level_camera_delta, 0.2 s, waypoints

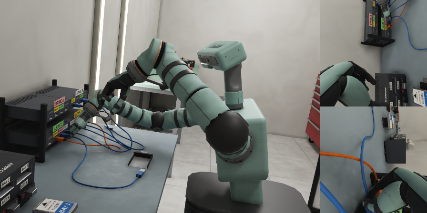R -309 492 1371, -58 81 8, -13 0 -99, 0, tips 15 31 104, 14 47 105, 5 38 54. L -117 246 935, -34 87 -37, 74 0 -68, 26, tips 13 -13 104, 13 -66 106, 5 -37 63. Base. Camera 561, 3 23 97, 99 -11 0

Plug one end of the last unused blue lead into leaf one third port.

R499501500499501500501t499505498i500495498m500499501 L497501501500501500499t500500500i500500500m500500500 B500500500
